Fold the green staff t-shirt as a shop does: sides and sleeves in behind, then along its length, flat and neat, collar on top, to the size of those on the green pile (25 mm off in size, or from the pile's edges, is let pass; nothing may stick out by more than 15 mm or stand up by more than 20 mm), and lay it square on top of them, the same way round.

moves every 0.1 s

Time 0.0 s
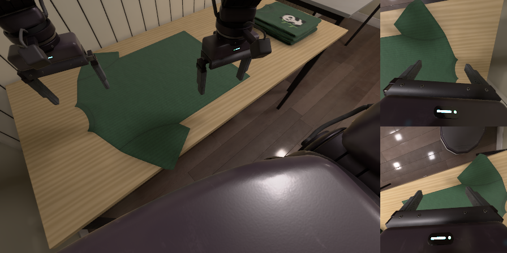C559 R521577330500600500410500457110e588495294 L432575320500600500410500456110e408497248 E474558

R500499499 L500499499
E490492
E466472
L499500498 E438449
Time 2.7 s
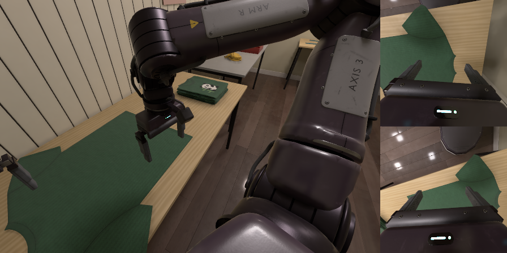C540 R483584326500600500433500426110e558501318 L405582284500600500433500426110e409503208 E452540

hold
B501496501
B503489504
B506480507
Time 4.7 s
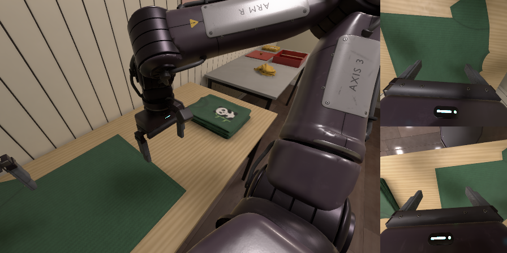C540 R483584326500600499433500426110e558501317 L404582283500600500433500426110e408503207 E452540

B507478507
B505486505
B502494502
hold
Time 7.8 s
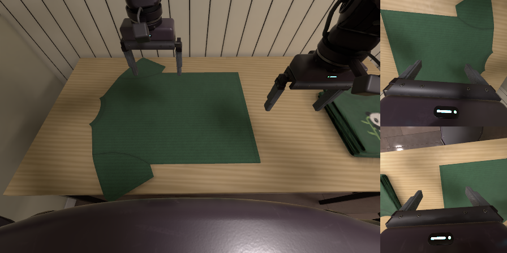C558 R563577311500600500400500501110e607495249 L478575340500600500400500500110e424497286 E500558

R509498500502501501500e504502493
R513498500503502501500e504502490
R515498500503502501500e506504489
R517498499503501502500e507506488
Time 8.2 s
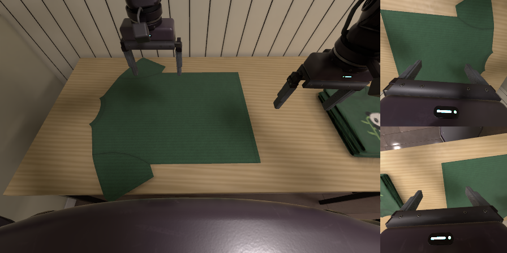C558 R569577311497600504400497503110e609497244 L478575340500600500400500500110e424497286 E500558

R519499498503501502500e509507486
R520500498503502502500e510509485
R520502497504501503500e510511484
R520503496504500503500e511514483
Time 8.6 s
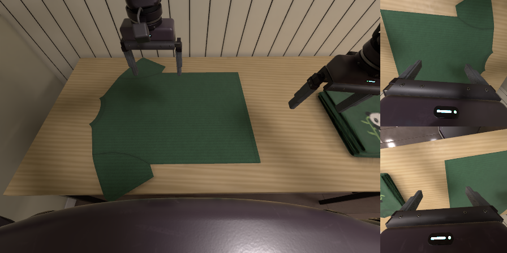C558 R578578311493599509400492504110e614502236 L477576340500600500400500500110e424497286 E500558

R519505495504500504500e511516483
R517508494503500505500
R515510494503498505500
R511512495503497505500
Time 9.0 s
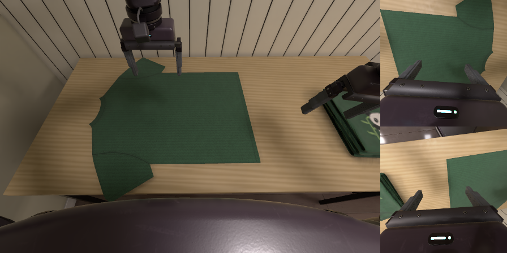C558 R585582309484598514401484502110e620511228 L477575340500600500400500500110e424497286 E500558

R507515495504495505500
R503517495504494505500e512528492
R498518496503492506500e513531497
R493520496503490506500e511531501
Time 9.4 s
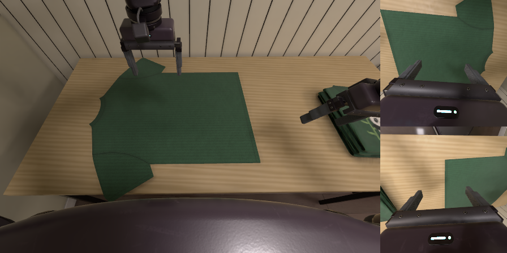C558 R586590308474595517404475490110e625523224 L477575340500600500400500500110e424497287 E500558

R489521498503489505500e511531503
R484521499503487504500e510531509
R480520499503485504500e509532513
R476519500504484503500e507529516
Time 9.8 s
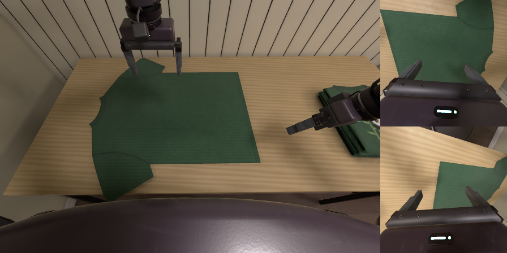C558 R579599308464592515410469469110e629536226 L477575340500600500400500500110e424497286 E500558

R474518500504483502500e505526520
R473517499504481501500e504522522
R473515499504480500500e502518526
R474514499504480498500e501514527
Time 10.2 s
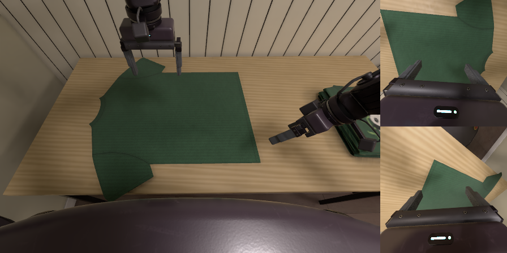C558 R568607308459591509424471442110e631546235 L477575340500600500400500500110e424497286 E500558

R476513498505479497500e499511527
R479512497504479496500e499509527
R482510497504480495500e497502527 Le501500502
R485509498504480494500e496497526
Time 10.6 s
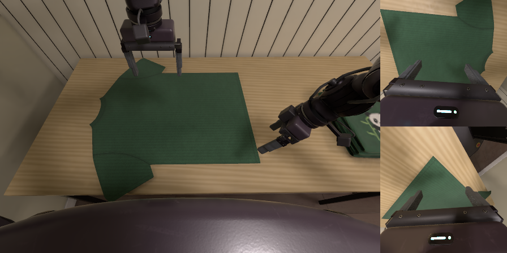C558 R559613307463593503443479421110e630549246 L477576340500600500400500500110e424497286 E500558

R488509497505479492500e495494527
R493509497504480491500e494490526
R497507497503482492500e494491522
R501506497503484492500e495489517
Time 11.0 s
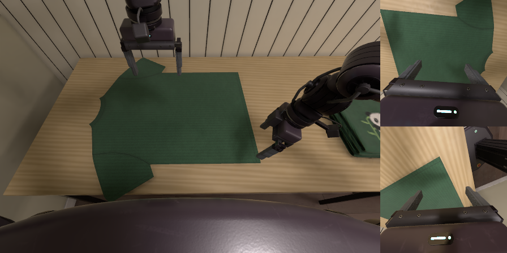C558 R557616306474597499467490406110e628546256 L477576340500600500400500500110e424497286 E500558

R503506497503485491500e494486517
R505504499503486491500e494486516
R507503499502488492500e494488513
R508502499502490492500e494487511
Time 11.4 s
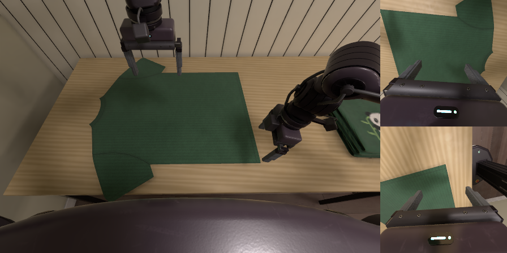C558 R560618306487599498486497401110e626540262 L477576340500600500400500500110e424497286 E500558

R508501500502491493500e494487509
R508500500502492493500e495488508
R508500499501494494500e495490507
R507499499500495495500e496492506
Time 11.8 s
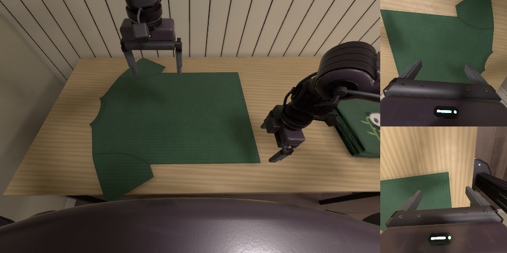C558 R564619306497600499497499400110e624535264 L477576340500600500400500500110e424497286 E500558

R505499500501496496500e497493504
R503499500
R501499499500499499500
hold
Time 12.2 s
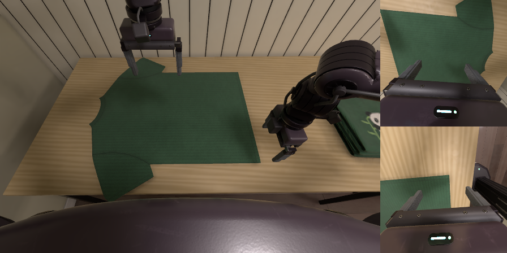C558 R566618307500600500501500400110e623533265 L477575340500600500400500500110e424497286 E500558

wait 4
R498499498
hold
hold
hold
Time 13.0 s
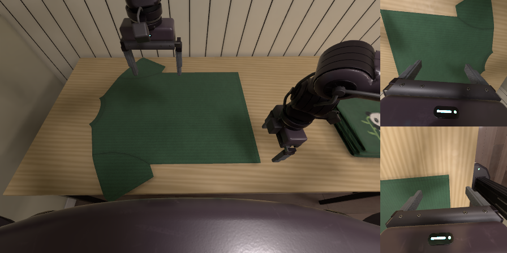C558 R565618306500600500501500400110e623533265 L477575340500600500400500500110e424497286 E500558

R499499499500500500497 L497501497500502500500
L494503494500505500495
L490504490500508500500
R499500499 L487506487500512500493
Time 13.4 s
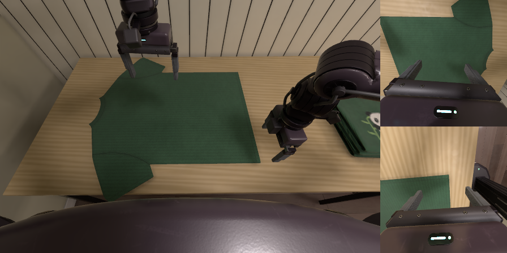C558 R565618306500600500501500400107e623533265 L475577337500600500400500510103e421497285 E500558

R499501499500500500493 L485508485500514499500
R499502499500500500492 L484509484500515499497
R499502499 L484509484500516500500
R499502499 L485509485500515500497e487500491
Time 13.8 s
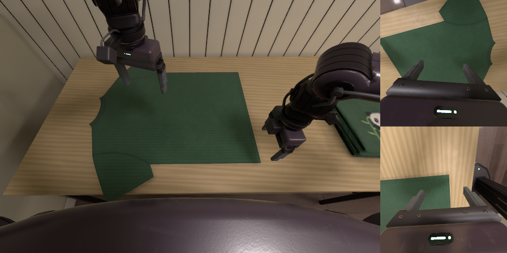C558 R565620306500600500501500400099e623534265 L468581331500600500405500533097e413498282 E500558

R500502499 L486509486500514500500
R500503498501500500495 L486509486500514500497
R499503499 L486509486500515500500
R499503499500500500497 L485510487500515500497
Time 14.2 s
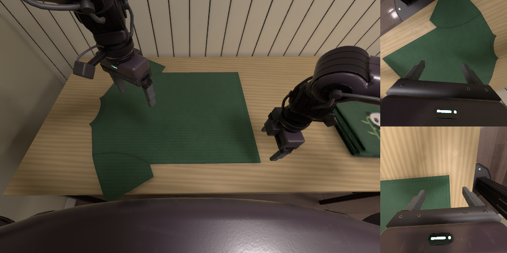C558 R565621307500600500501500400091e623534265 L462585326500600500415500553091e407498278 E500558

R499504499 L485510487500515500500
R499504499 L485510487500515500497
R500504499 L484510486500515500500
R500504499500500500495 L484510486500515500497e489502491
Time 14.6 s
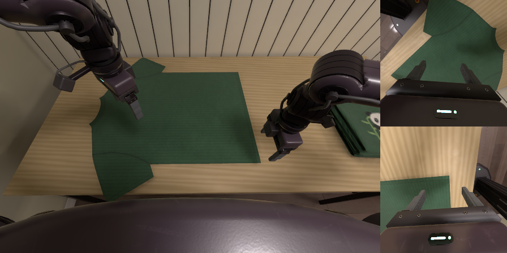C558 R565623306500600500501500400086e623535266 L456590320500600500430500571085e400501274 E500558

R499504499 L485511486500516500500e489503491
R499505499500500500497 L485511486500516500497e486509494
R500505499 L484512486500516500500
R499505499 L485512487500516500497
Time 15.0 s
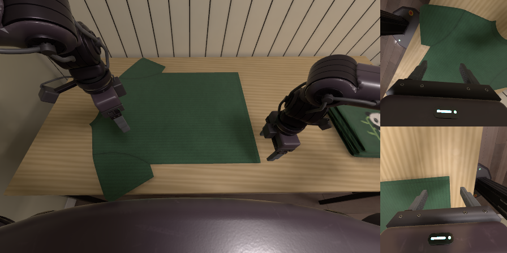C558 R565626306499600500501500400083e623535267 L449596315501600500450501586079e393504270 E500558

R499505499 L486512487500517500500e486513495
R500505499501500499495 L486512486500517501497e484518496
R500505499 L486512486500516501500e485515494
R500505499500500500497 L486512486500516500497e488512492
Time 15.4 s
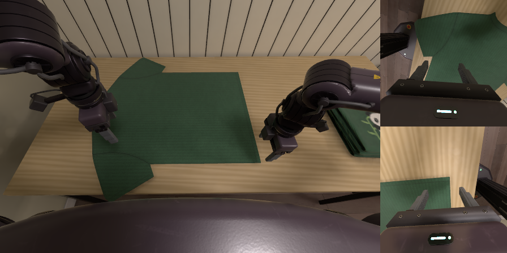C558 R565628306500600500501500400075e623536268 L443601309500600500473500596073e387511266 E500558

R500505499 L487512486500516500500e489510491
R500505499 L488513486500516500497
R500505499 L489513487500516500500e488516493
R500505499500500500495 L490513487500516500497e487520494
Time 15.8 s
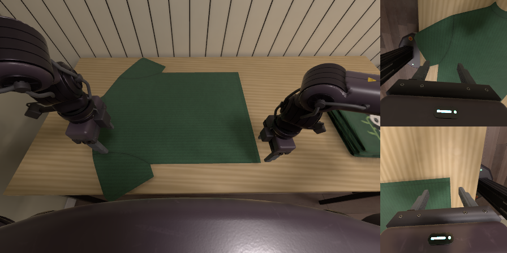C558 R565631307500600500501500400070e623537268 L438607304500600500498500600067e381517262 E500558

R500505499 L490513486500516500500
R500505499500500500497 L490513486500516500496
R500505499 L491513486501517500500
R500505499 L491514485500517501497
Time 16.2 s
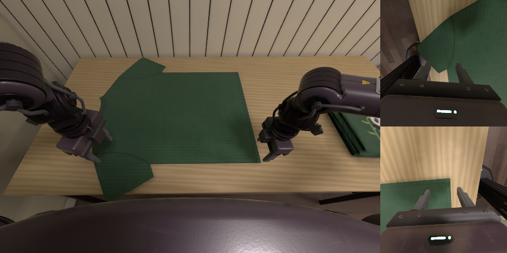C558 R565633307500600500501500400067e623537269 L434613298500600500524500597060e376525257 E500558

R500505499 L492515485500517501500
R500505499500500500495 L492515485500517500497e490524490
R500504499 L492515485500516500500e489529488
R500504499501500500497 L492515486500516500496e492526488
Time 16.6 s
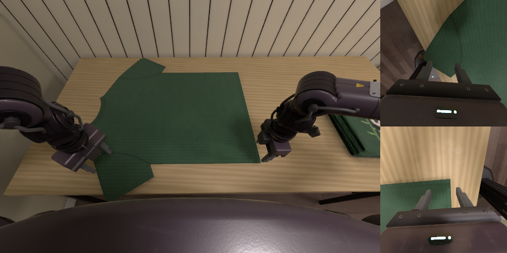C558 R565636307500600500501500400059e622538270 L430621292500600500548500588053e372535252 E500558

R500504499 L493515488500516500500e494525489
R500503499 L494515489500515500497e496520489
R500503500 L495515490500514500500e497515491
R500503499500500500495 L496513492500513500500e497511492
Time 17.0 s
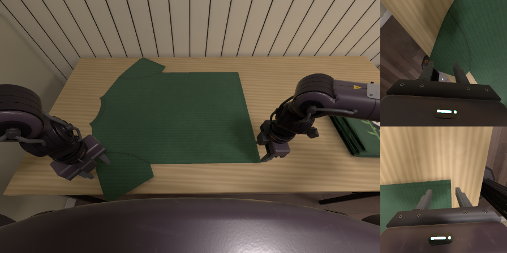C558 R565637307500600500500500400054e622539270 L428627287500600499566500575050e370545247 E500558

R500502499 L497510493500509500500e498508495
R500501499 L499507495500506500500e498506497
R500501499e499501502 L500506495500505500500e500507498
Re500497503 L500506495500505500500e500506498
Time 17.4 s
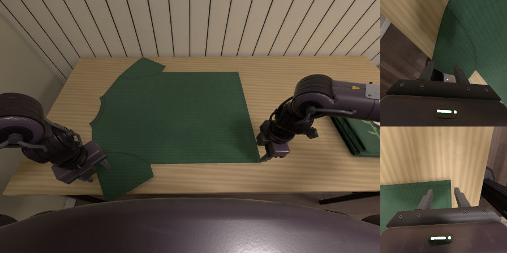C558 R565638307500600500500500400054e622538271 L427630285500600499574500568050e369548245 E500558

R501501499500500500497 L499508494500507500497e500504497
R501502499 L498512494501509500500
R500502499 L498514494501510500500
L498514494500510500500
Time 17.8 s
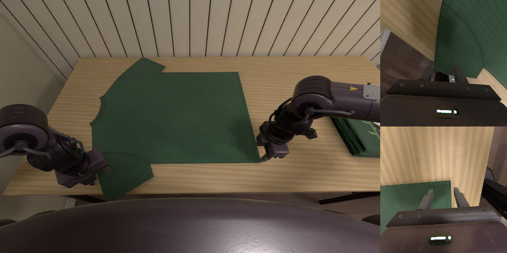C558 R565639307500600500501500400051e622538271 L426636283500600500582500557047e369550242 E500558

R500500500500500500495 L498511495500508500500
L499508496500505500500
R500500499 L500505498500503500500
L500501498500502500500
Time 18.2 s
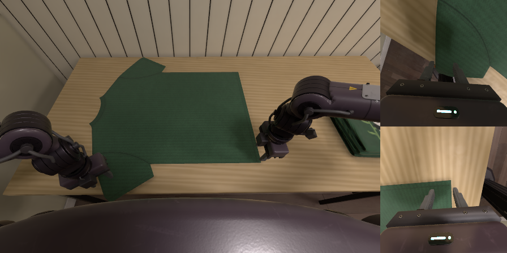C558 R565639307500600500501500400046e622538272 L426639282500600499586500551047e369550242 E500558

hold
hold
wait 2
R501500499
R502500499
